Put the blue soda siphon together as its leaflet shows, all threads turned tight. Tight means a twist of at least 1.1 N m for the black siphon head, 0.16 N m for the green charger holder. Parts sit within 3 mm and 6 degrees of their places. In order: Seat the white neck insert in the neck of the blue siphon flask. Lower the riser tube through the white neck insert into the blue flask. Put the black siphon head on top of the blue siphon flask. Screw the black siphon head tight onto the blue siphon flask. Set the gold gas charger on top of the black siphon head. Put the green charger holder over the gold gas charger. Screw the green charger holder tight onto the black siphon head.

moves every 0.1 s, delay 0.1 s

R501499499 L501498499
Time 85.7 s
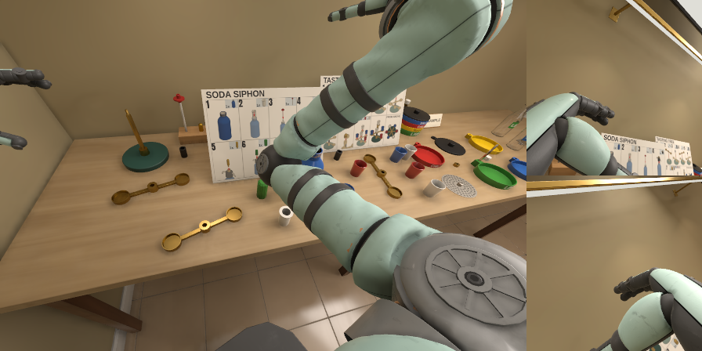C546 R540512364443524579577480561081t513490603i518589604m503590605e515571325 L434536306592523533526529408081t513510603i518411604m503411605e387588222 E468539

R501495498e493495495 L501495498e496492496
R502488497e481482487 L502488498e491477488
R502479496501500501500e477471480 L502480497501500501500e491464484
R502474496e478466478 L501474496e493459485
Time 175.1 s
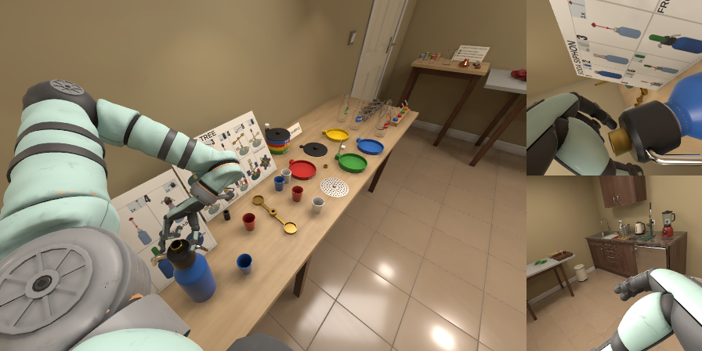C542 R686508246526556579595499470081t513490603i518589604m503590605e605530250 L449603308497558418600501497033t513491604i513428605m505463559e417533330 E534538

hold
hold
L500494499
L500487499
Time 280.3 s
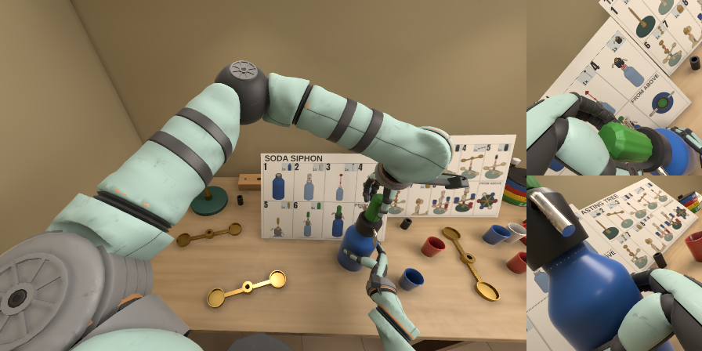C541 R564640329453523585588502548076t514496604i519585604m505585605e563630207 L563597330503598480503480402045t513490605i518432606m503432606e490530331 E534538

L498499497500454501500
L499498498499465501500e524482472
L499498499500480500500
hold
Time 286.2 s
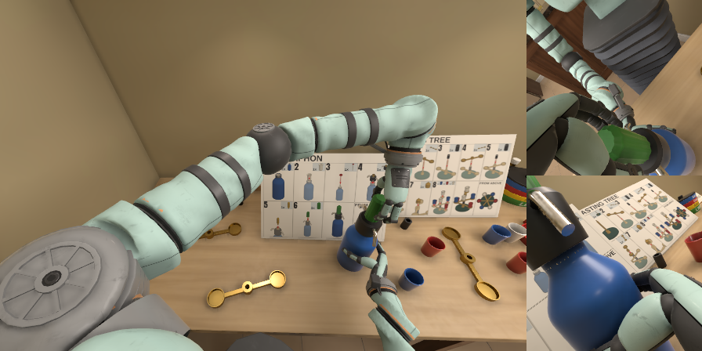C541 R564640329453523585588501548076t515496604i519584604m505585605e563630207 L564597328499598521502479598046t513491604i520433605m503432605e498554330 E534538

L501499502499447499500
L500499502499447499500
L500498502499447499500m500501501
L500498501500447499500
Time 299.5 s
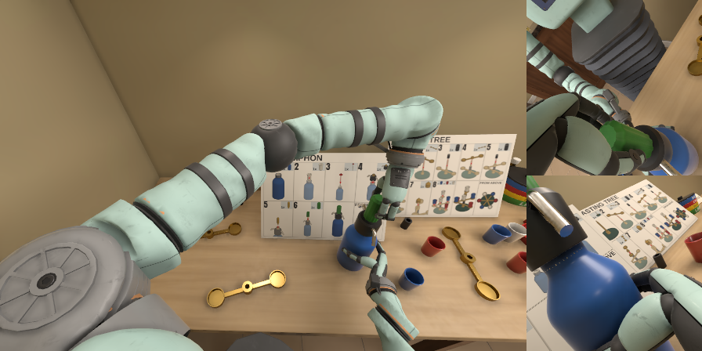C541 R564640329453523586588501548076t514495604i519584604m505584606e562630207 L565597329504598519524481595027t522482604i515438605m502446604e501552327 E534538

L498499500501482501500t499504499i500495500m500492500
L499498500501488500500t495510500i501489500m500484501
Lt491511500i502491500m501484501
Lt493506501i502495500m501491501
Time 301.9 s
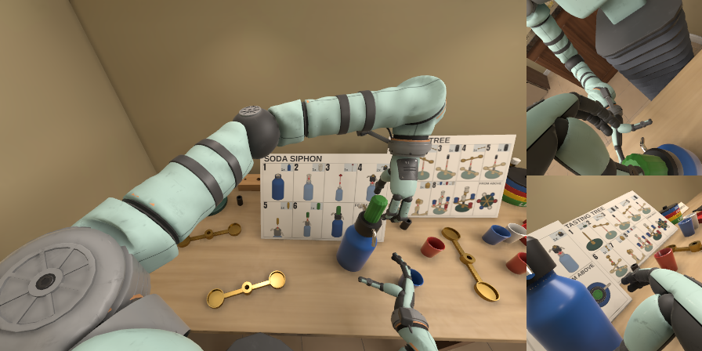C541 R570637309455526586589502546081t513475595i518603596m504604596e569629190 L560587321500598521504479598049t513492604i518430605m503430605e494547332 E534538

R486494452496504498500e481494455 L473521454
R487500464495505497500e479495468 L474524455
R492502476496503498500e484496479 L475519461
R497501486e491496487 L476509469
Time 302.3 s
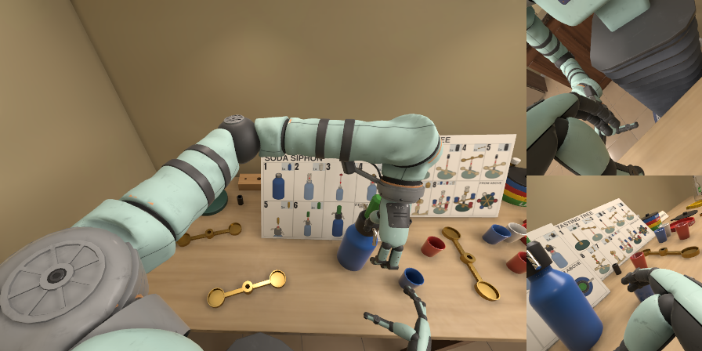C541 R566636290461533586591502540081t513475595i518603596m504604596e563626171 L549596302500598521504479598049t513492604i518430605m503430605e486553337 E534538

R499501492499501500500e497497493 L481502479
Re500499498 L488499488
L493499494
hold
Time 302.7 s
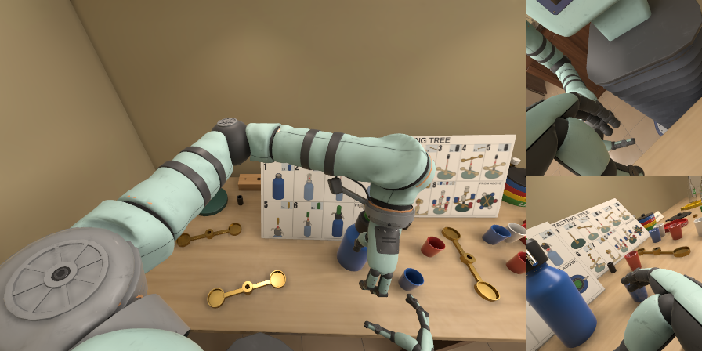C541 R566637287462534586592503539081t513475595i518603596m504604596e561625167 L542597294500598521504479598049t513492604i518430605m503430605e482556339 E534538

hold
hold
hold
hold
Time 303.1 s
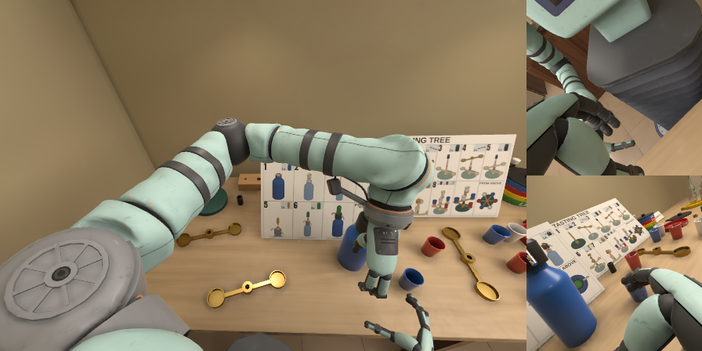C541 R566637287462534586592503539081t513475595i518603596m504604596e561625167 L542597294500598520504480598049t513492604i518430605m503430605e481556339 E534538

hold
hold
hold
hold
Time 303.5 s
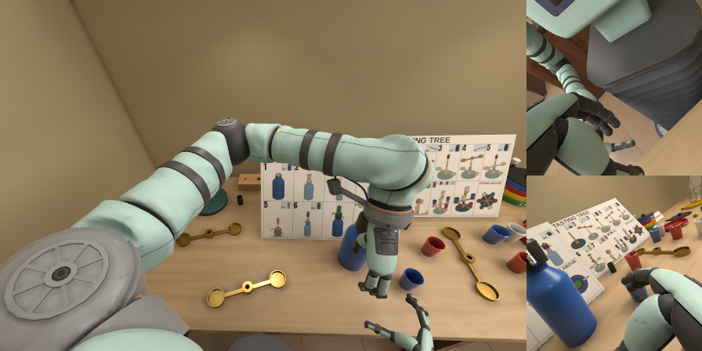C541 R566637287462534586592503539081t513475595i518603596m504604596e561625167 L542597294500598520504480598049t513492604i518430605m503430605e481556339 E534538

done
